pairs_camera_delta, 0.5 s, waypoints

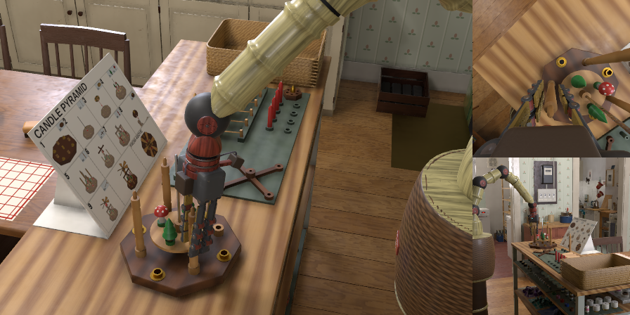R -87 164 1145, -13 86 49, -61 -46 64, 34. Base. Camera 907, 2 -82 -57

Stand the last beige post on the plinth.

position x=+7 y=-102 z=-60 rotation rx=+0.4 ry=+0.1 rz=+0.0 | base forward=+0 left=+0 turn_left=+0.0
